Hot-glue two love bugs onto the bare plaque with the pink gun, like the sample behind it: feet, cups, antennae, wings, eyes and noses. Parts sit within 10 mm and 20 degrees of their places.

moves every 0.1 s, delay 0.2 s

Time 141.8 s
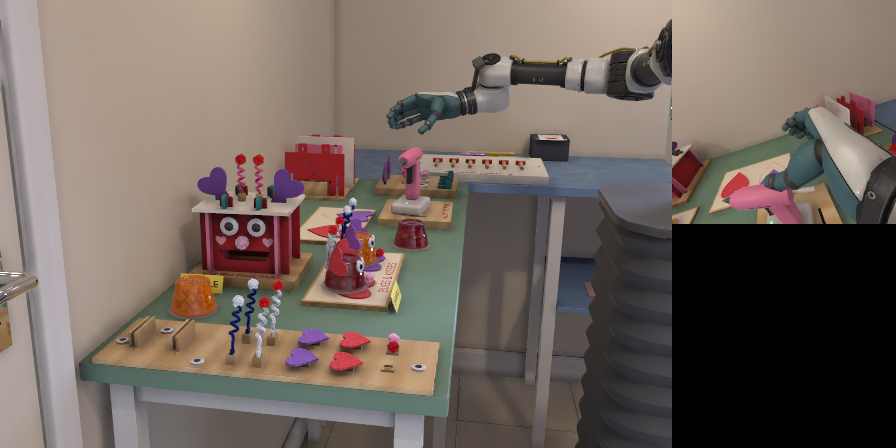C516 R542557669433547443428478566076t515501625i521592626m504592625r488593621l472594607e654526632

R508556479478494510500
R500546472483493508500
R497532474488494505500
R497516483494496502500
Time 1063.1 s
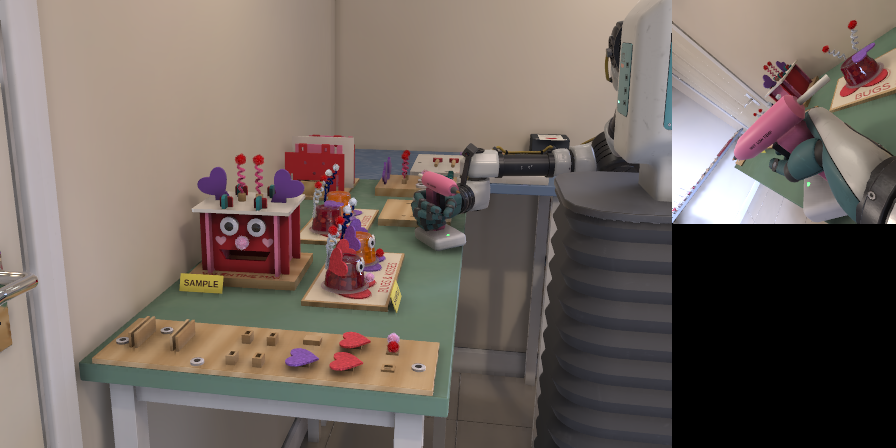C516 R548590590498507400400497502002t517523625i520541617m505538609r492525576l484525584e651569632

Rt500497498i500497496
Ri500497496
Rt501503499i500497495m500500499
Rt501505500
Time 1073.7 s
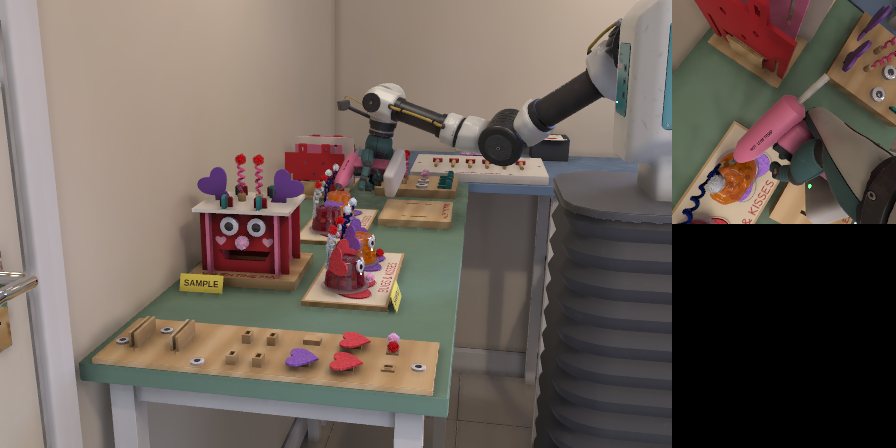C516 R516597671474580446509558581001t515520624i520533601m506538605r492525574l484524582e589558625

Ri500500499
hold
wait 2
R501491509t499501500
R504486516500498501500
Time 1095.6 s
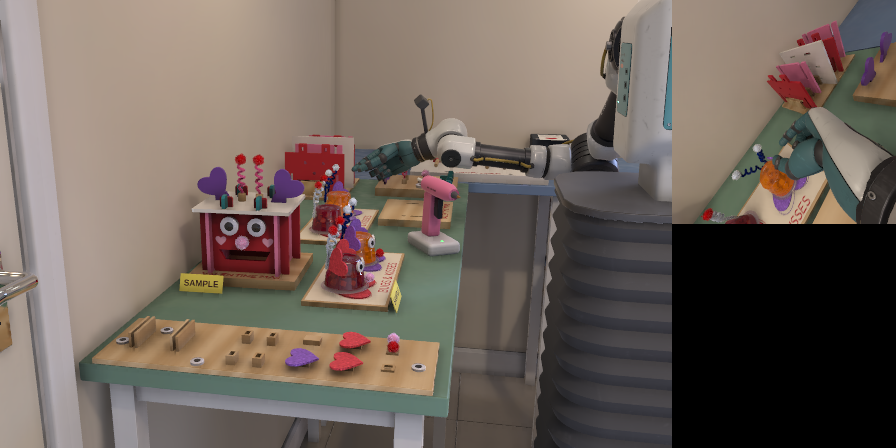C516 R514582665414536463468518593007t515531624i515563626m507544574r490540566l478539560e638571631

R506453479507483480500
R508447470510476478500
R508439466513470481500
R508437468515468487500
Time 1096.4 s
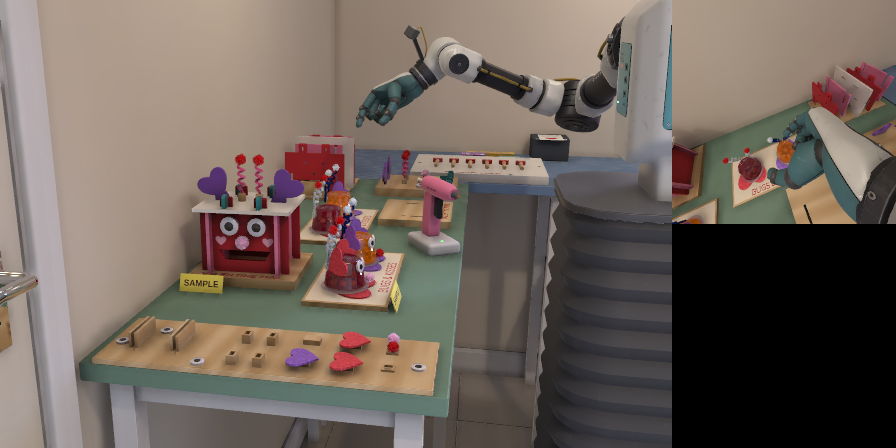C516 R520550649458571444428512569037t515511624i514583626m507544574r490540566l478539560e635544651

R505486500505491501500
R502494500
hold
hold
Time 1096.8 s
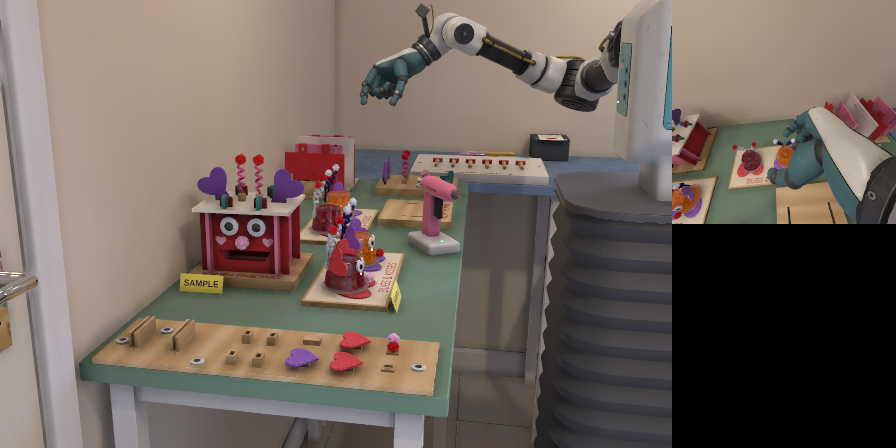C516 R523541649468578446416503554037t515511624i514583626m507544574r490540566l478539560e635533655

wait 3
B501501505
B502503513
B503506523
B504509533
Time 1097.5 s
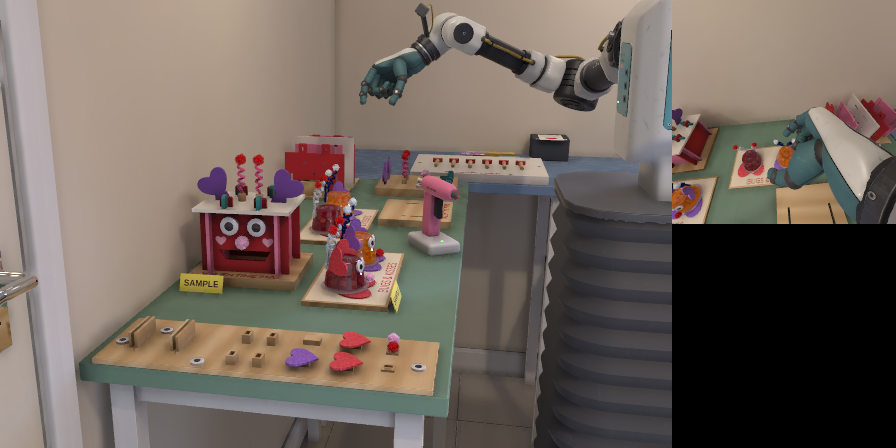C516 R521541647469577445415503552037t515511624i514583626m507544574r490540566l478539560e633533654

B506511542
B507513551
B508516558
B508518566
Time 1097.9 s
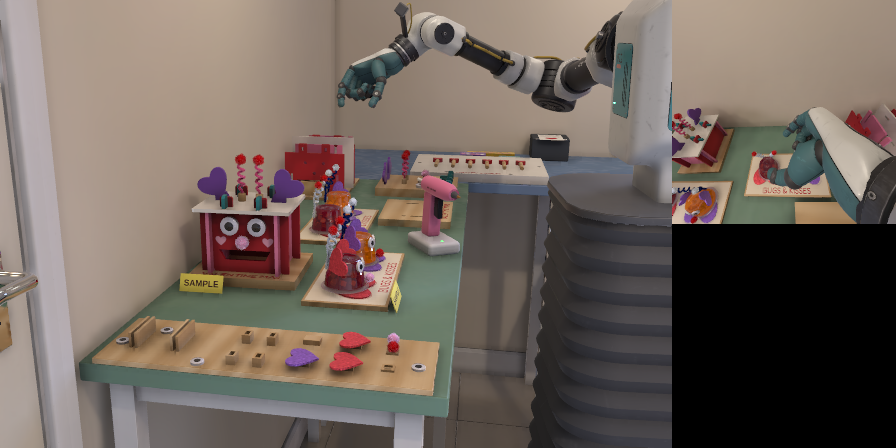C516 R508541633474578442410503544037t515511624i514583626m507544574r490540566l478539560e622533652

B509519572
B509520577
B510522582
B511522584
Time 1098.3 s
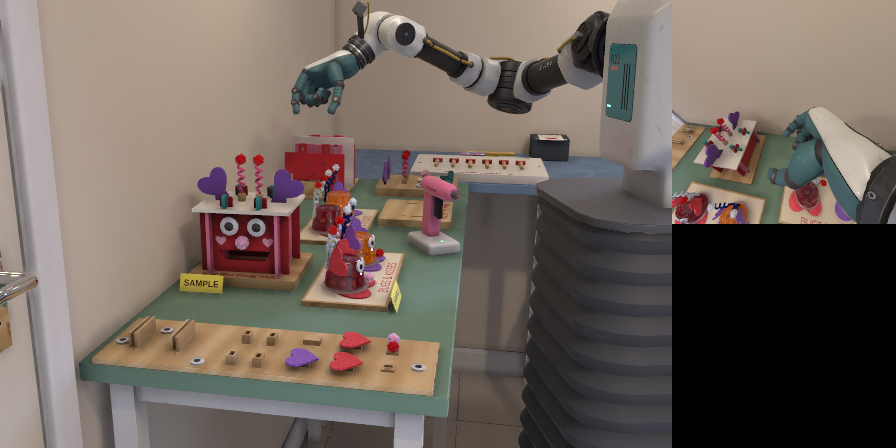C516 R486541601486578438404503526037t515511624i514583626m507544574r490540566l478539560e595533642

B511522585
B511523586
B510523587
B510523585
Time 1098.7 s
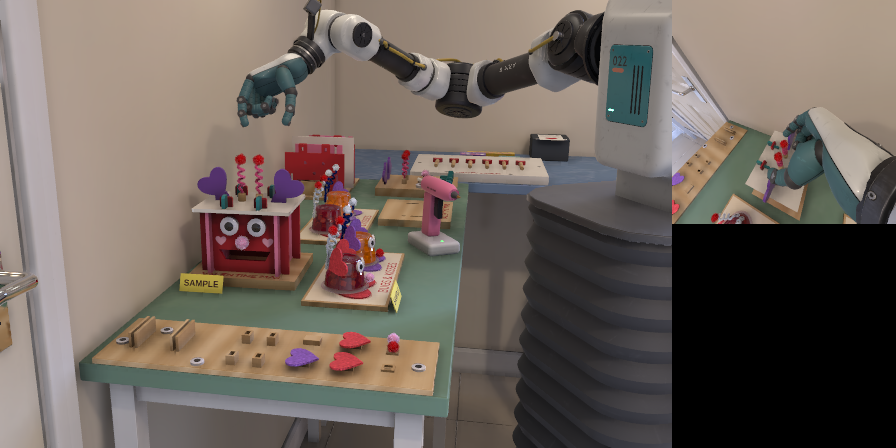C516 R468541556501578437400503503037t515511624i514583626m507544574r490540566l478539560e564533622

B510522582
B510521577
B509519572
B508517566
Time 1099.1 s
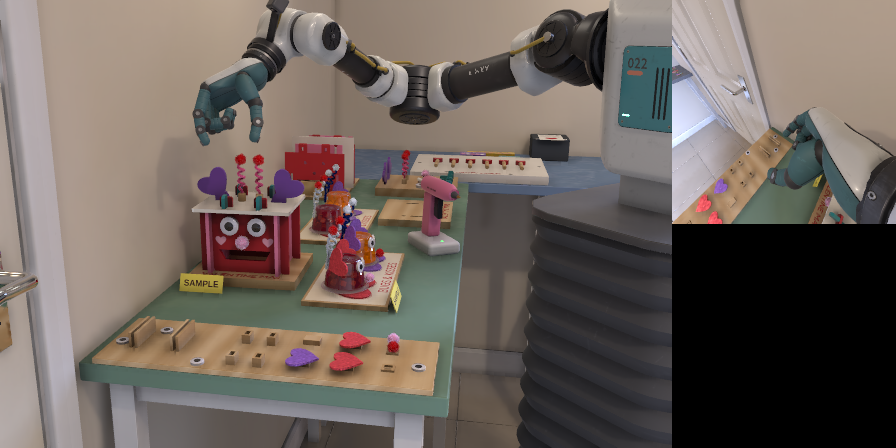C516 R461541508516578439402503479037t515511624i514583626m507544574r490540566l478539560e539533595

B508515560
B507513552
B506512544
B504509534
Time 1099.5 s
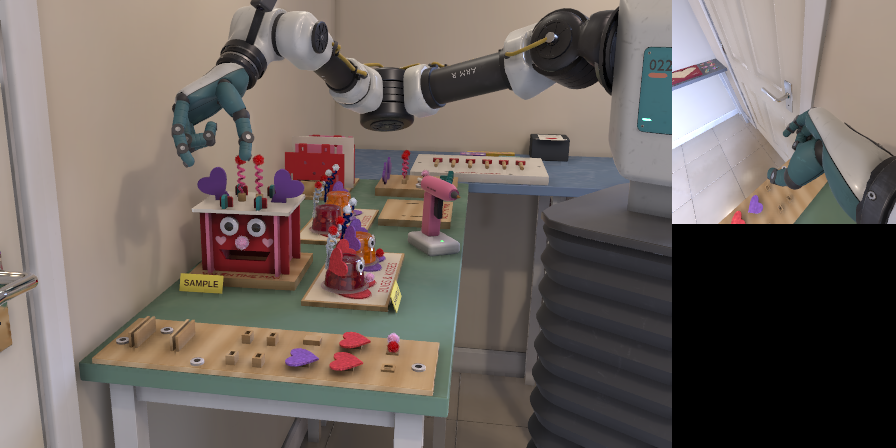C516 R463541471527578443408503461037t515511624i514583626m507544574r490540566l478539560e523533569

B503507525
B502504515
hold
hold
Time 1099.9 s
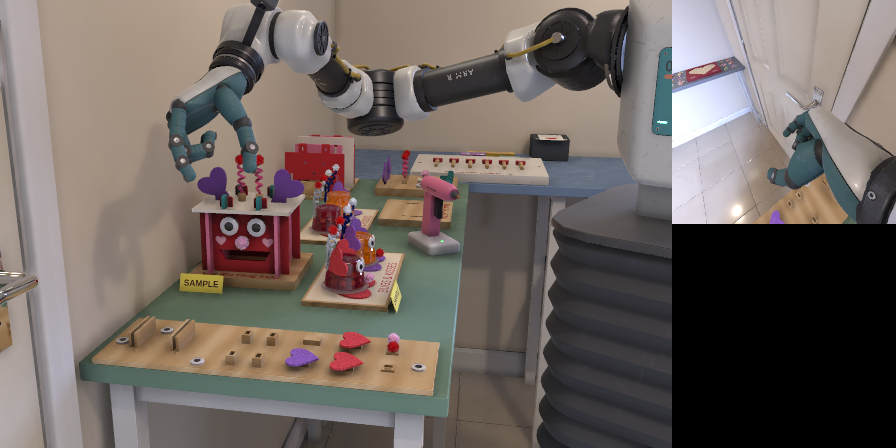C516 R467541452532578446412503452037t515511624i514583626m507544574r490540566l478539560e517533553

hold
hold
hold
R505509501501494502500
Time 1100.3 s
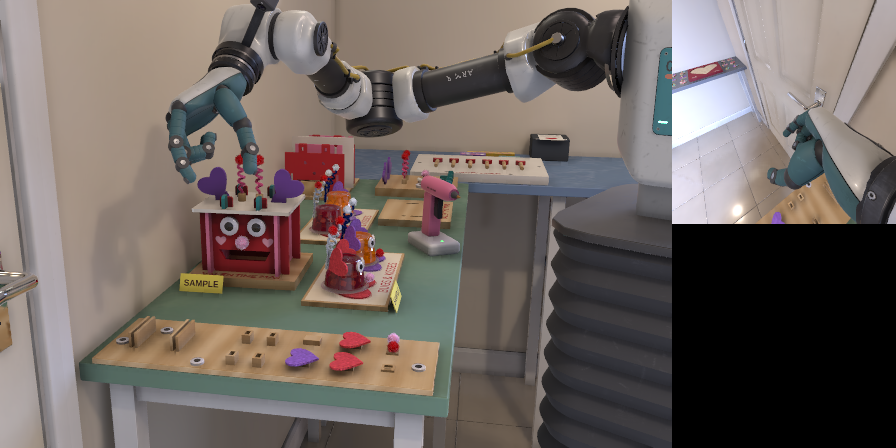C516 R467541452532577446412503452037t515511624i514583626m507544574r490540566l478539560e516533553

R508523504502488503500
R511539508503481505500
R514547510504476507500
R516553511504472508500
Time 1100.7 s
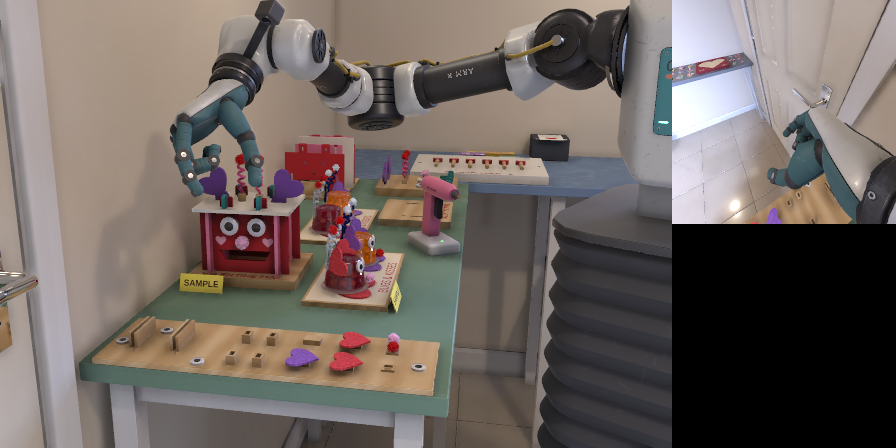C516 R469547453535579450417502444037t515511624i514583626m507544574r490540566l478539560e517531555

R518555511504471508500
R518556511504471508500
R518556512505471508500
R516552511505473508500
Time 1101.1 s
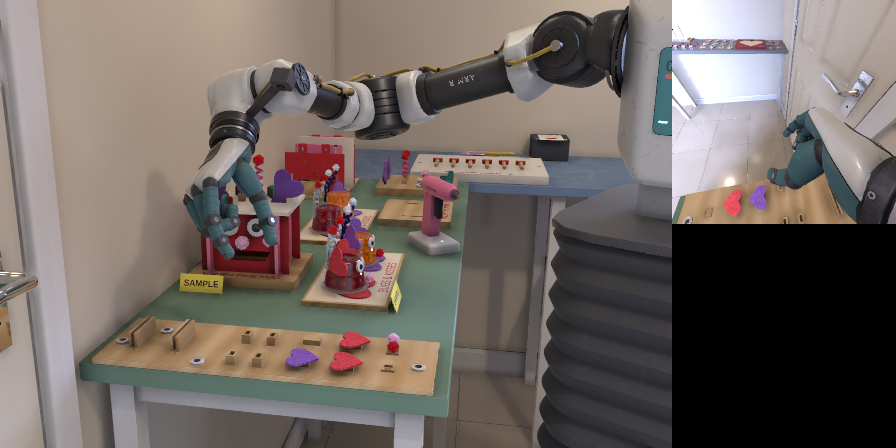C516 R475567458542585468442498419037t515511624i514583626m507544574r490540566l478539560e519535556

R515547510504475507500
R512536508503481506500
R509524506502487504500
R505512503502493502500
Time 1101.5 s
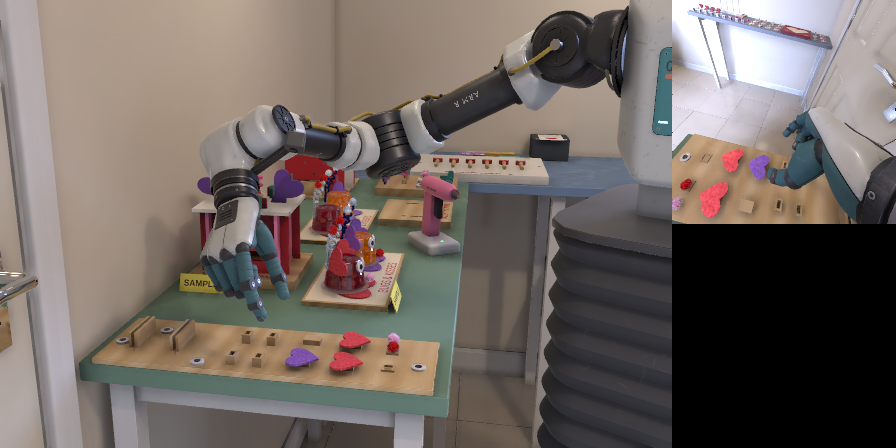C516 R480588463541590487473499404037t515511624i514583626m507544574r490540566l478539560e522550549

hold
hold
R501498500
hold
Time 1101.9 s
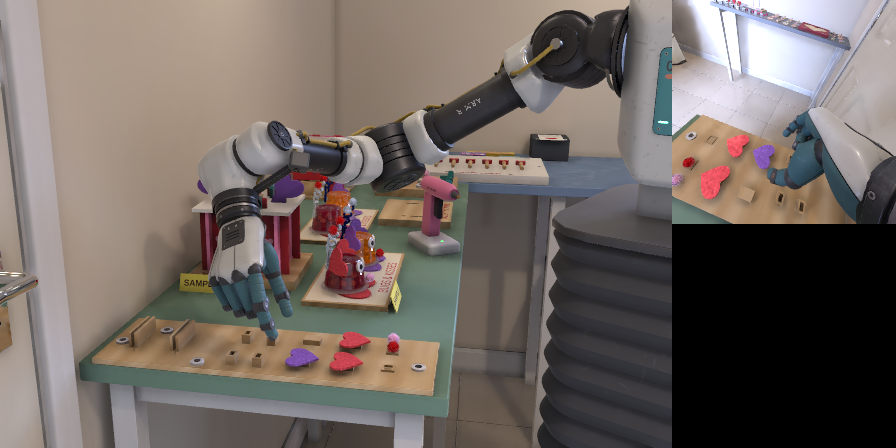C516 R482593464540591492482500402037t515511624i514583626m507544574r490540566l478539560e524555546

R503503499
R507511499500499500500
R511520498
R512524498
R511522497
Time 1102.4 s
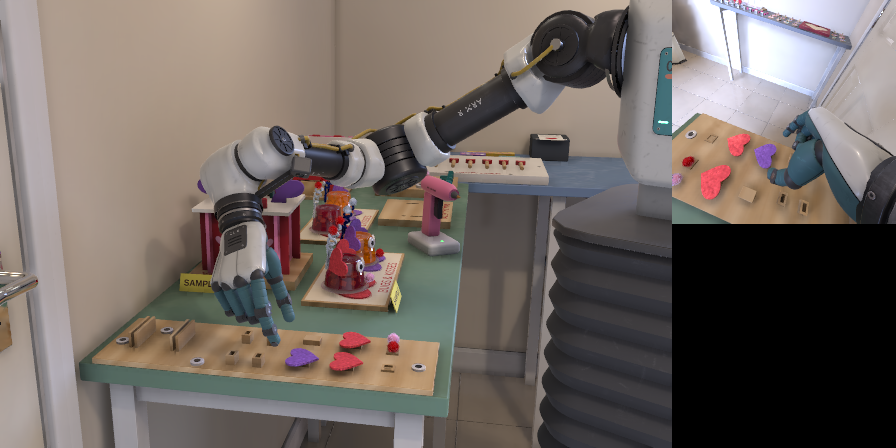C516 R483595464540591493482500402037t515511624i514583626m507544574r490540566l478539560e524556546

R509517498
R506509499500499501500
hold
hold
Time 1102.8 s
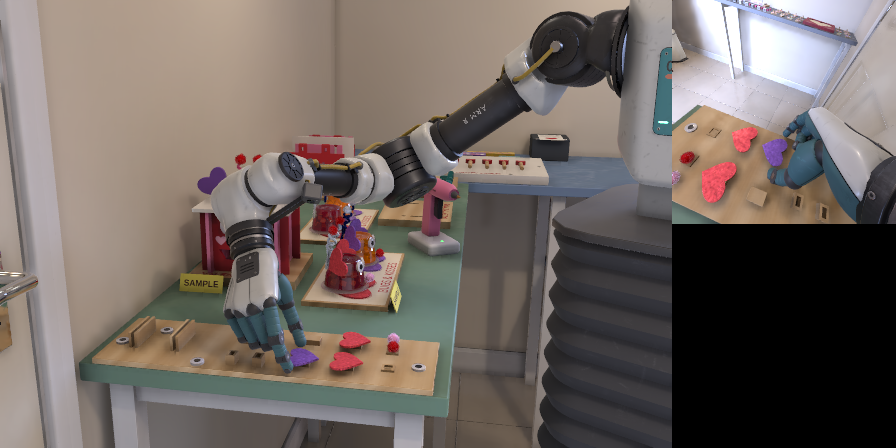C516 R487604463540591493482500402037t515511624i514583626m507544574r490540566l478539560e528560545

R501499500
hold
Rt500506500i500496500
hold
Rt500506500i500496500
Rt500501500i501498500
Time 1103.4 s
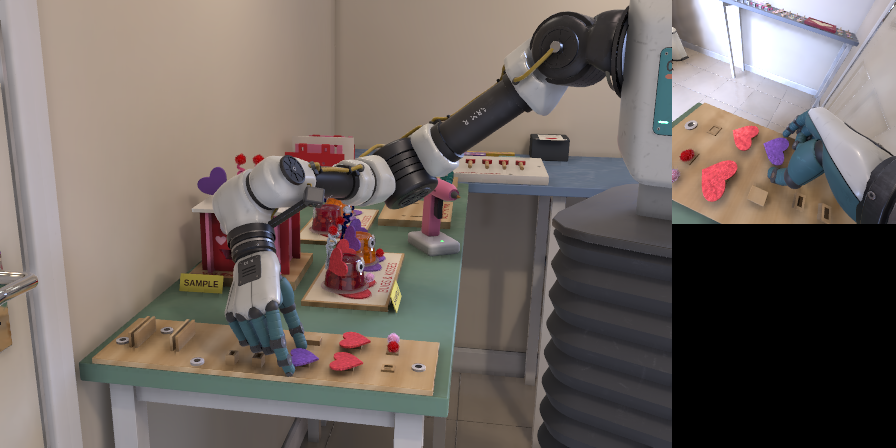C516 R487604464540591493483500401034t515514624i514581626m507544574r490540566l478539560e529561545

Rt500504499i501494499m500500498r500501498l501500498
Rm500500497r500500497
Rm500500497l500500497
Rt500504500m500500497r500500497
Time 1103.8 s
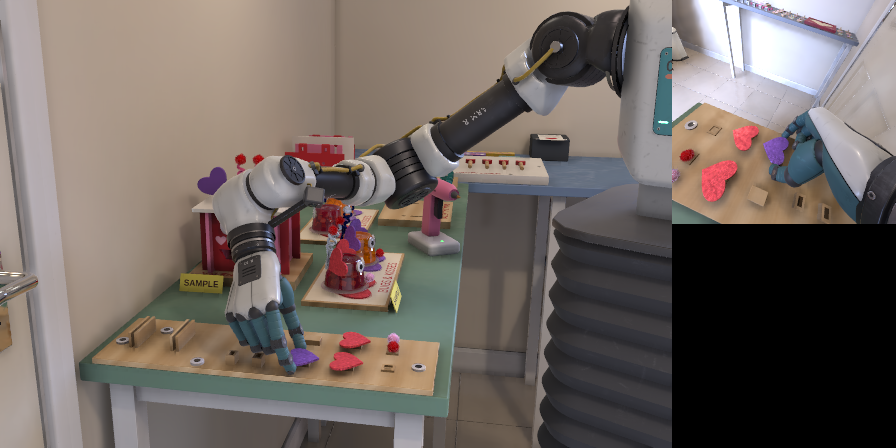C516 R487604464540591493483500401028t515517624i515576625m507544572r491540565l479539558e529561545

Rl500500498
Rm500500498l500501498
Rt500504500i500496500r499501498
hold
R501493499
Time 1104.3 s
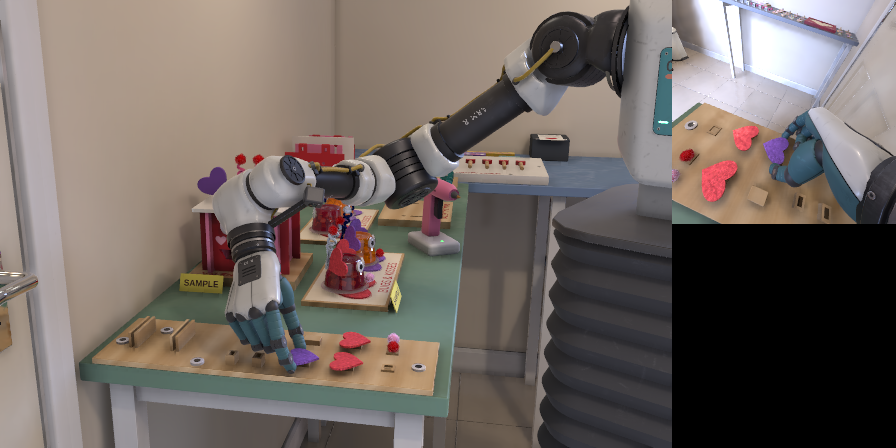C516 R487604464540591493483500401027t515518624i515576625m507544569r490541561l478540555e529561545

R501484499
R501477499
R501476500t500502500i500498500m500500501r500500501l501499501
R502481500
Rt500501500i500499500m500500502r500500502l501499502
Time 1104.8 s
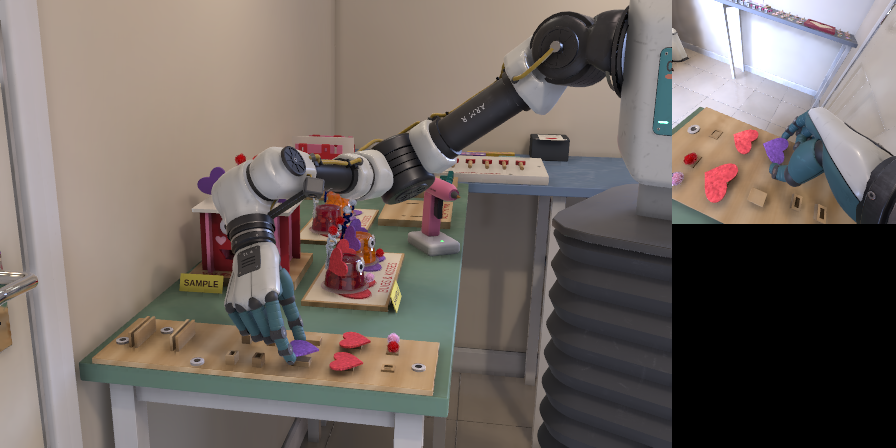C516 R487600463540592493483500401026t515518624i515575625m507544568r490541561l478540555e527559547

Rm500500502r500500502
hold
Rm500500502r500500501l500500501
R499496500500502499500r500500501
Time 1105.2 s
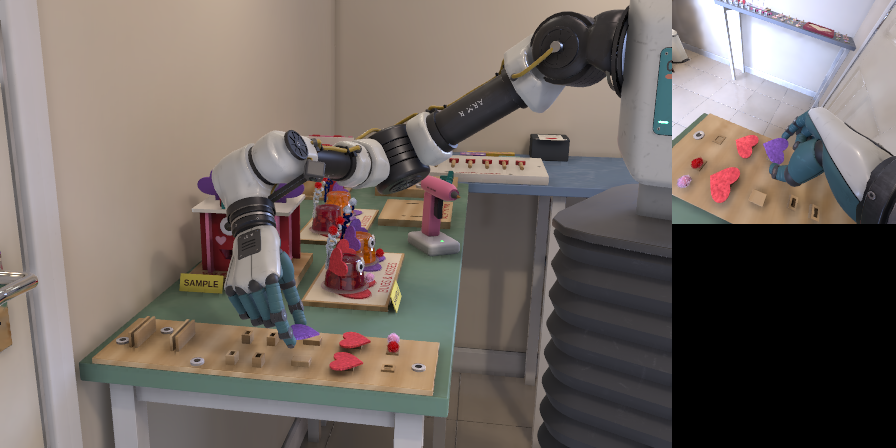C516 R487596463540592493483500401027t515518625i515576626m507544571r490541563l479539557e526556548

R493487501500509498500t500501500
R485475502501517497500
R478459500501525496500
R473447497501530495500r500500501l500500501
R470439494501531495500
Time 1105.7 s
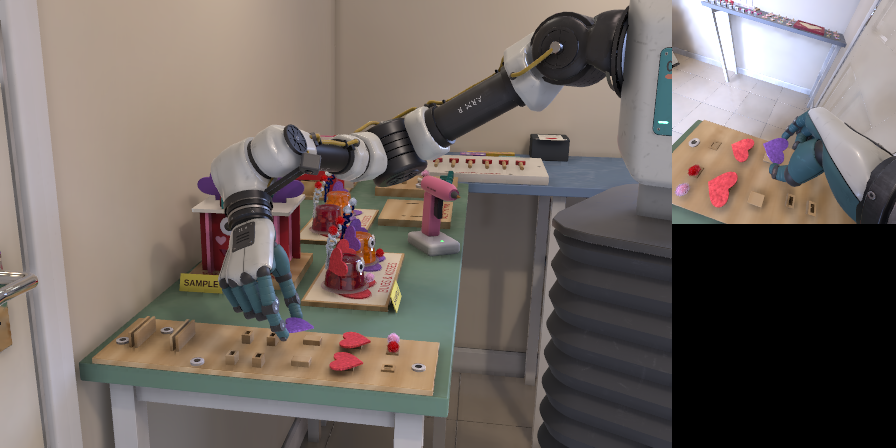C516 R483590464541590488469501405027t515518625i515576626m507544572r490541564l479539558e523548553

R469437492501530497500
R469438492502529500500
R468439493503528503500
R468442495503530505500
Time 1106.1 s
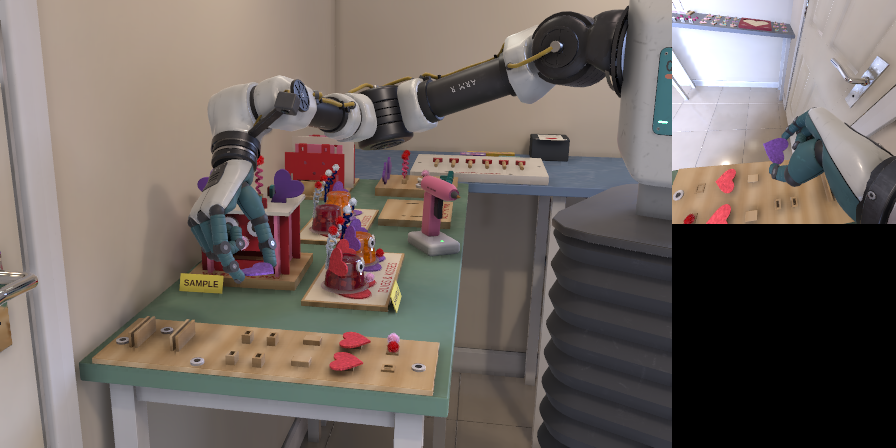C516 R473571462539589475439505421027t515518625i515576626m507544572r490541565l478539559e520538555

R470449495503530506500
R477462495503526506500m500500501
R486477495503519504500
R494490497502511502500
